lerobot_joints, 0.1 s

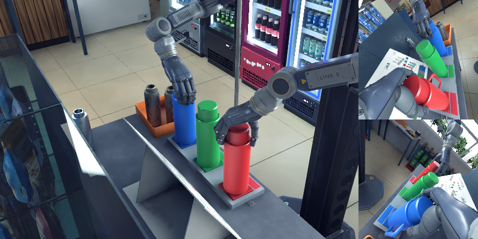R joints 53 62 -86 76 97 -77 -78, 471 -189 207, 0 0 -100, -10 99 0, 69, tips 15 3 125, 21 87 125, 3 86 126, -12 82 122, -28 84 109. L joints 50 83 -118 102 67 -29 14, 455 111 208, 0 0 -100, -64 77 0, 69, tips 15 -6 125, 21 -91 125, 4 -90 125, -12 -86 121, -28 -87 110. Torso joints 796. Base. Camera 956 800 844, -35 -75 -55, -89 46 -6
{"right_j1.pos": 52.7, "right_j2.pos": 61.7, "right_j3.pos": -85.8, "right_j4.pos": 75.7, "right_j5.pos": 97.4, "right_j6.pos": -77.3, "right_j7.pos": -78.5, "right_grip.pos": 72, "right_thumb_x.pos": 14.6, "right_thumb_y.pos": 2.9, "right_thumb_z.pos": 124.9, "right_index_x.pos": 20.9, "right_index_y.pos": 87.3, "right_index_z.pos": 125.4, "right_middle_x.pos": 3.3, "right_middle_y.pos": 86.4, "right_middle_z.pos": 125.5, "right_ring_x.pos": -12.3, "right_ring_y.pos": 81.8, "right_ring_z.pos": 121.5, "right_little_x.pos": -27.7, "right_little_y.pos": 84.3, "right_little_z.pos": 108.8, "left_j1.pos": 49.6, "left_j2.pos": 82.9, "left_j3.pos": -117.6, "left_j4.pos": 102.3, "left_j5.pos": 66.7, "left_j6.pos": -28.5, "left_j7.pos": 13.8, "left_grip.pos": 72, "left_thumb_x.pos": 14.8, "left_thumb_y.pos": -6.4, "left_thumb_z.pos": 124.6, "left_index_x.pos": 20.7, "left_index_y.pos": -91.3, "left_index_z.pos": 125.4, "left_middle_x.pos": 3.7, "left_middle_y.pos": -90.2, "left_middle_z.pos": 125.2, "left_ring_x.pos": -12.2, "left_ring_y.pos": -85.6, "left_ring_z.pos": 121.5, "left_little_x.pos": -27.6, "left_little_y.pos": -87.4, "left_little_z.pos": 109.8, "t1.pos": 796.0, "forward.pos": 0.0, "left.pos": 0.0, "turn_left.pos": 0.0}

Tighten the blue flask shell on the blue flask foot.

{"right_j1.pos": 57.6, "right_j2.pos": 59.6, "right_j3.pos": -86.7, "right_j4.pos": 81.5, "right_j5.pos": 92.7, "right_j6.pos": -71.3, "right_j7.pos": -66.6, "right_grip.pos": 57, "right_thumb_x.pos": 16.4, "right_thumb_y.pos": 25.5, "right_thumb_z.pos": 124.0, "right_index_x.pos": 20.3, "right_index_y.pos": 74.3, "right_index_z.pos": 125.0, "right_middle_x.pos": 3.7, "right_middle_y.pos": 77.7, "right_middle_z.pos": 124.5, "right_ring_x.pos": -12.4, "right_ring_y.pos": 82.1, "right_ring_z.pos": 121.5, "right_little_x.pos": -27.4, "right_little_y.pos": 85.0, "right_little_z.pos": 109.2, "left_j1.pos": 47.7, "left_j2.pos": 85.4, "left_j3.pos": -118.6, "left_j4.pos": 97.7, "left_j5.pos": 91.7, "left_j6.pos": -26.4, "left_j7.pos": -16.7, "left_grip.pos": 57, "left_thumb_x.pos": 15.9, "left_thumb_y.pos": -31.1, "left_thumb_z.pos": 122.3, "left_index_x.pos": 20.9, "left_index_y.pos": -76.2, "left_index_z.pos": 125.6, "left_middle_x.pos": 4.4, "left_middle_y.pos": -82.9, "left_middle_z.pos": 125.2, "left_ring_x.pos": -12.2, "left_ring_y.pos": -85.8, "left_ring_z.pos": 121.5, "left_little_x.pos": -27.5, "left_little_y.pos": -86.8, "left_little_z.pos": 109.7, "t1.pos": 795.5, "forward.pos": 0.0, "left.pos": 0.0, "turn_left.pos": 0.0}
